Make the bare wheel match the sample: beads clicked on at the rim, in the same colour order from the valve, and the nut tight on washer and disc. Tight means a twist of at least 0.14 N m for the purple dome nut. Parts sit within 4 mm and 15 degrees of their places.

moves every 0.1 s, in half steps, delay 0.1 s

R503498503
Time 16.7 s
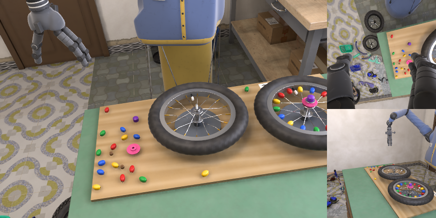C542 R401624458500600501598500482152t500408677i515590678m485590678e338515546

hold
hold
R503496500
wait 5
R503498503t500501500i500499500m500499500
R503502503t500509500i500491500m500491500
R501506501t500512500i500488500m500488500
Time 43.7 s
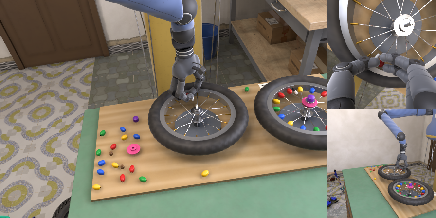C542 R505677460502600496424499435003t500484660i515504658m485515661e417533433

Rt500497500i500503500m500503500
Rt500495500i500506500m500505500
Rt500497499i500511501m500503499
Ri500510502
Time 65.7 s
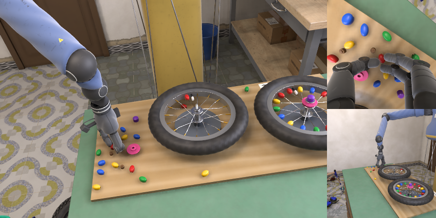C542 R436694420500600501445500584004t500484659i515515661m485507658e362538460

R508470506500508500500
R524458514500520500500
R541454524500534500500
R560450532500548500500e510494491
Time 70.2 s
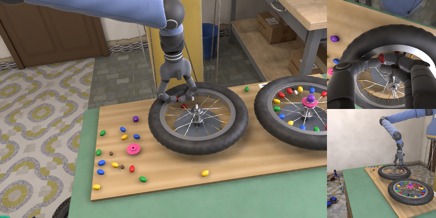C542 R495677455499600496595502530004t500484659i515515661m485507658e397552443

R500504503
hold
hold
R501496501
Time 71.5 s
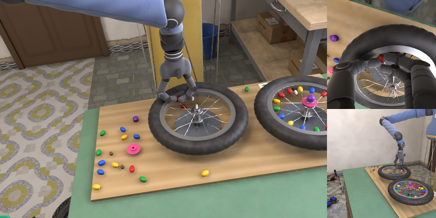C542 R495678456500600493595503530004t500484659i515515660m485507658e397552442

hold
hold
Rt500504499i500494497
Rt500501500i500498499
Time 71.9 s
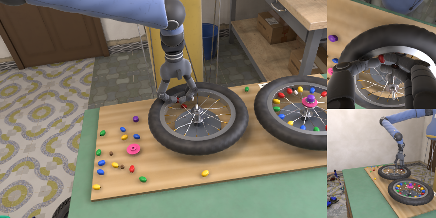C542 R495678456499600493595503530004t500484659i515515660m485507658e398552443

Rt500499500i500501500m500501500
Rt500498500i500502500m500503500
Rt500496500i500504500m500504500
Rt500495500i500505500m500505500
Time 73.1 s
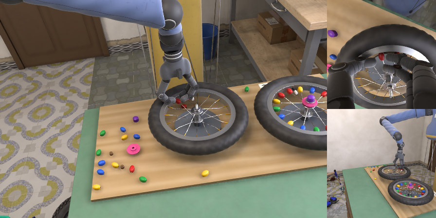C542 R496677455502600494592500540017t500476659i515519660m485513658e395551443

Rt500503499m500503501
R501498501m500502501
Rt500505500i500496500m500497501
Rt500505500i500495500m500496501
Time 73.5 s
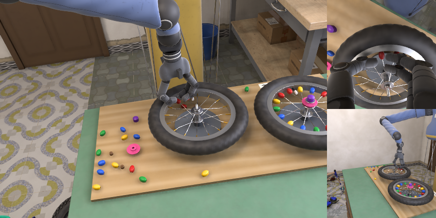C542 R496677455504600495590498544015t500480659i515518660m485517659e393551444

Rt500505500i500495500m500495500
Rt500504500i500495500m500495500
Rt500504500i500495500m500495500
Rt500504500i500495500m500495500
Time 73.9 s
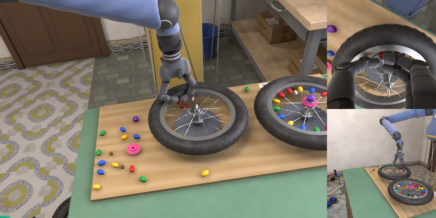C542 R496677455504600495590498544004t500485659i515512660m485512660e393551444

Rt500504500i500496500m500496500
R503506503t500501500i500499500m500499500
R501514501t500501499i500498499m500498499
R500518503t500503497i500497498m500497498
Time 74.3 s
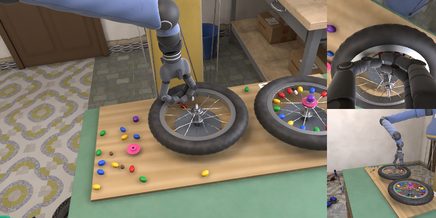C542 R496678455504600495590498544000t500490658i515508660m485508660e393551444

R500518503t500504498i500496499m500496498
R500518503
R500518503
hold
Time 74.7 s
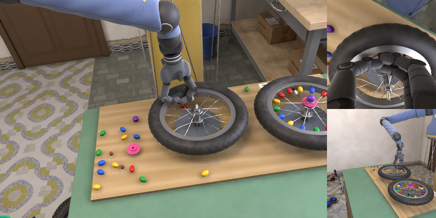C542 R496679455504600495590498544000t500492655i515506656m485505659e393553444

hold
R499496501t500501501i500498502e494492500
R494476497t500497502i500502503m500503500
R477464478500496500500t500490503i500510503m500510501
R458460454500494500500t500486504i500513502m500513501
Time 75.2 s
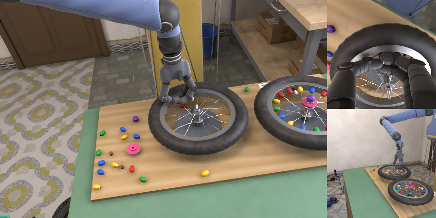C542 R496678455504600496590498544000t500492656i515506658m485505659e393551444

R440468435501494501500t500488501i500513501m500513501
R431478425501494501500e439464526
R428484416501492501500e442466526
R426486413500492503500e445470526
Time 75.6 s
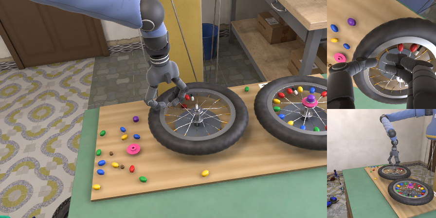C542 R484671442504600497588498548019t500478659i515520660m485520660e382543448

R426492413500492503500e452478525
R427498415500492503500e462484521
R427510418501492501500e472492517
R427518418500492503500e480498513
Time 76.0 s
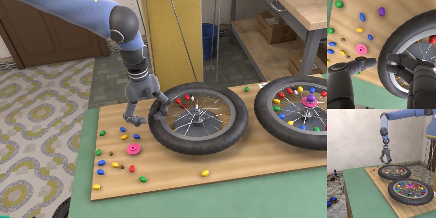C542 R469670423503600498584499553022t500477658i515521660m485521660e373538452

R427524418499492501500e487500509
R430528421499492501500e494506505
R430530421499492501500e500504500
R430530421500494503500
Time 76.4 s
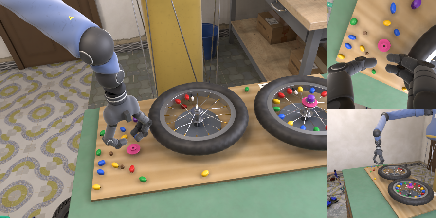C542 R454676405502600499581499558022t500477658i515521660m485521660e370538454

R428530419500494503500
R430530421499492501500
R438528430499492501500
R444522440499494501500
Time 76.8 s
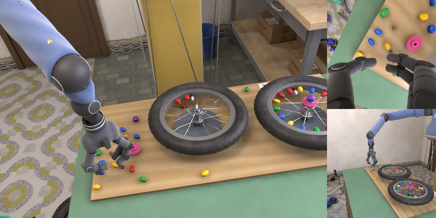C542 R440682390501600500578499562022t500477658i515521660m485521660e372539453

R459516453497496503500
R470510468
R487504482
R496498496499500501500
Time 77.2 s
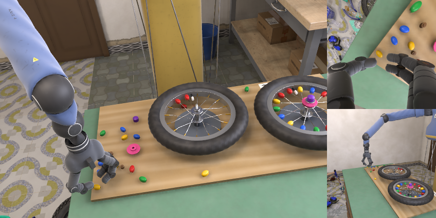C542 R429688376501600500576499565022t500477658i515521660m485521660e375542451

hold
hold
R501508507500492500500
R500518508500486500500e514508492
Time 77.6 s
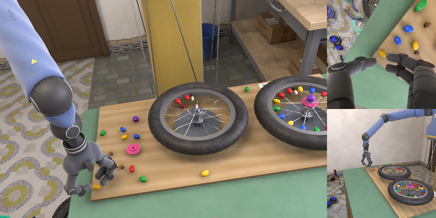C542 R428688376500600500576500565022t500477658i515521660m485521660e375542451

R500522508500486500500
R501520504500490500500
R501518504
R501516504
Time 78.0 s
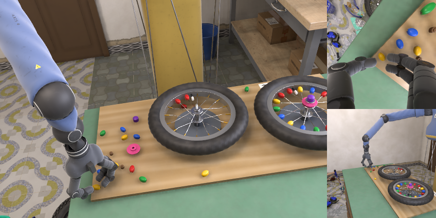C542 R428693376500600500569499572022t500477658i515521660m485521660e377543451

R501514504
R501512501
R501504501
Rt500500501
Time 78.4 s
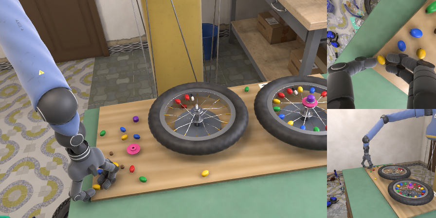C542 R428696377500600501569499572022t500477658i515521660m485521660e378545450

hold
Ri500500501
R501500501
R501494501
R501486501t500504501i500496501m500496501
R501486501t500505500i500495500m500495500
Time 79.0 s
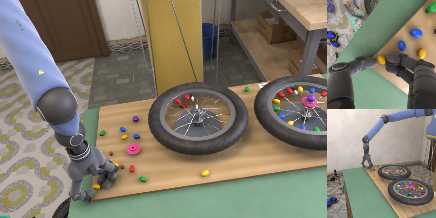C542 R428696377500600501569499572022t500477659i515521660m485521660e378545450

Rt500505500i500494500m500495500
Rt500504500i500494500m500495500
Rt500503500i500495500m500495500
Rt500503500i500494500m500495500
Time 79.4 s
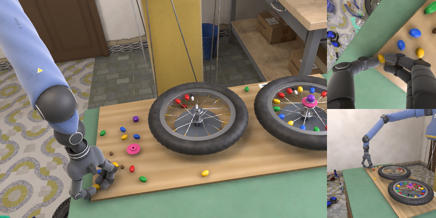C542 R428695377500600500569500572010t500483659i515515661m485515660e377544451

Rt500499499i500499499m500495500
Rm500495500
Rt500501499i500498499m500500499
Rt500504499i500496499m500500499
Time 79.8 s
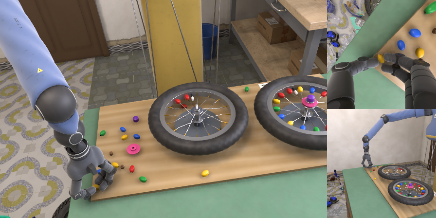C542 R428695377500600500569499572007t500482659i515514660m485510660e377544451

Rt500505498i500495498m500499498
R503496503t500506497i500494497m500497499
hold
Ri500493497
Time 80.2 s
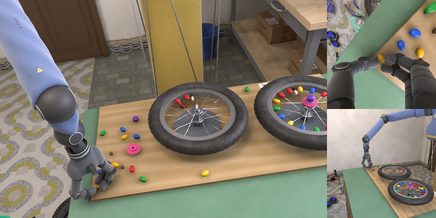C542 R428694377500600500569499572005t500483659i515514661m485508659e377544451

hold
hold
Rt500503499i500496499
Rt500499500i500499500
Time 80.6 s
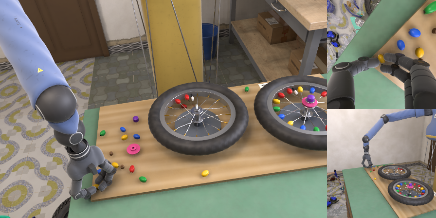C542 R428694377500600500569499572005t500483659i515514661m485507659e377544451

Rt500498500i500502500m500502500
Rt500497500i500503500m500504500
Rt500496500i500505500m500506500
Ri500505499m500510501
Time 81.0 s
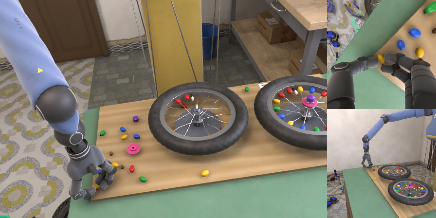C542 R428695377500600500569499572008t500481659i515515661m485509658e377544451

hold
Rm500506501
hold
hold
R501496501499498501500
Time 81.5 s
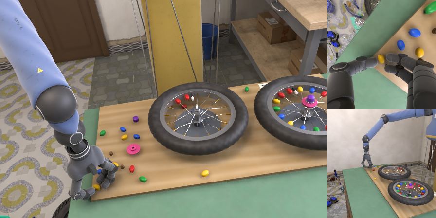C542 R428695377500600500569499572019t500478659i515520660m485519660e377544451

R501496501499492501500
R503496503500488500500
R503496503500486500500
R503496503500486500500
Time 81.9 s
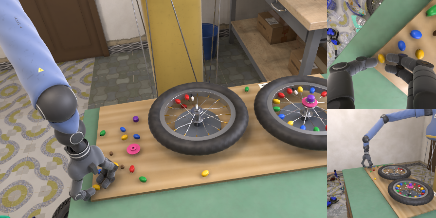C542 R428694377500600500565500576019t500478659i515520660m485519660e377544450

R503498503500486500500
R501498501500490500500
R501496501
hold
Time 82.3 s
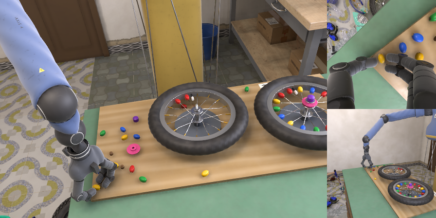C542 R428695377500600500558500581019t500478659i515520660m485519660e378543450

Rt500506500i500495500m500496501
Rt500507500
Ri500495499m500495500
Rt500504500i500494500m500494500
Rt500500499i500498500m500494500
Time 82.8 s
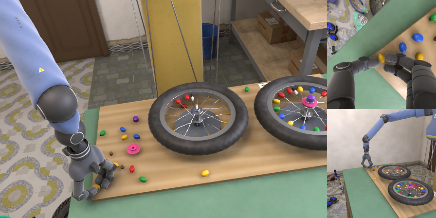C542 R428694377500600500558500581009t500485659i515516660m485516660e378543450

Rt500498499i500500499m500495500
Ri500500499m500495500
Rt500502499i500497499m500499499
Rt500505498i500496499m500499498
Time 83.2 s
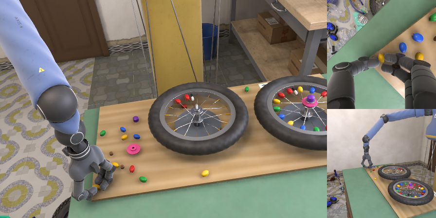C542 R428694377500600500558500581006t500483659i515515660m485509660e378543450

Rt500501500i500499500m500498500
Rt500501499i500498499m500498500
Rt500503498i500497498m500497499
Rt500505497i500496497m500497498
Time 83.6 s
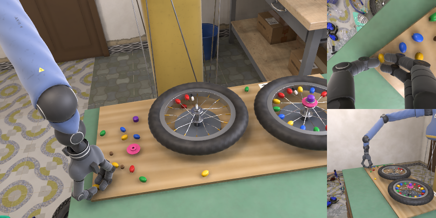C542 R428694377500600500558500581005t500484659i515515661m485508660e378543450

hold
Rt500505498i500494498
Rm500499500
Rm500499500
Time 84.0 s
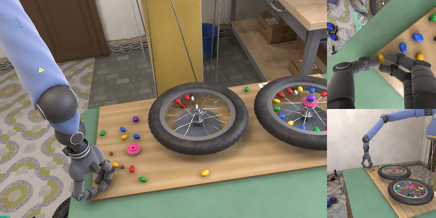C542 R428694377500600500558500581003t500485658i515516660m485505658e378543450

R501496504i500494497
R503486506
R508472509
R522464521499502499500
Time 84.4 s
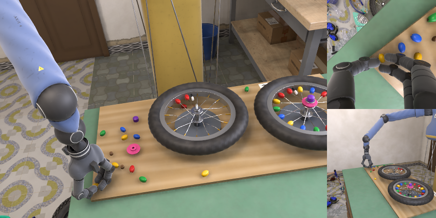C542 R428694377500600500558500581002t500485659i515516661m485504658e377543450

R535464538500504500500i500493497m500499500e491484502
R550464557500506500500e488484505
R562464568500506500500
R569464575501506499500
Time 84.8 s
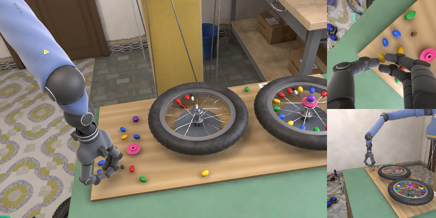C542 R437686386500600499561500579002t500485659i515516661m485503658e374539452

R570462576501506499500
R570460576501508499500
R570462576501508499500e504494496
R570464576501508499500e506492495
